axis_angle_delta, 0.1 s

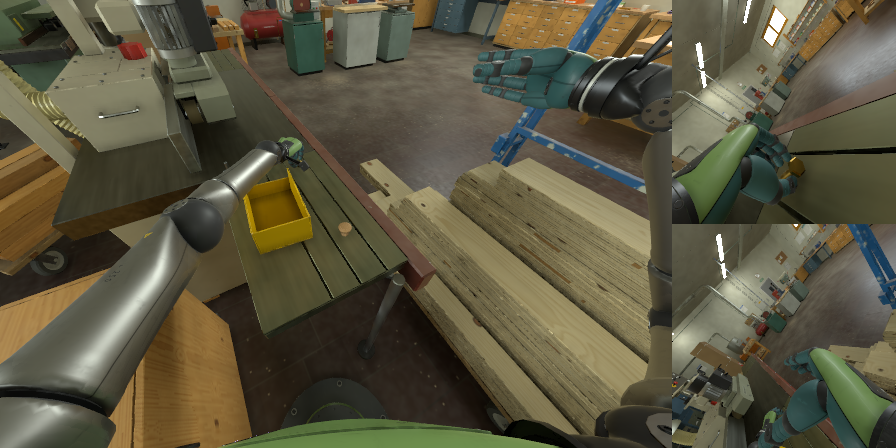R 540 -279 406, 51 85 -11, 84 -52 -11, 96, tips 15 -12 123, 21 106 124, 4 106 125, -13 107 122, -28 104 102. L 870 86 23, 45 1 -89, -80 44 -40, 21, tips 15 -28 125, 21 -64 126, 4 -64 125, -12 -64 122, -28 -67 109. Camera 127 -6 517, 64 -5 -76, -8 -100 0

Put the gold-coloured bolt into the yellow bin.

right position: 0.0 0.0 0.0
left position: -0.2 0.1 -0.1; rotation: 0.60 0.80 -0.10 0.1; gripper: 1.2; thumb: 0.0 -0.5 0.0; index: 0.0 0.7 0.0; middle: 0.0 0.5 0.0; ring: 0.0 0.6 0.0; little: 0.0 0.5 0.0
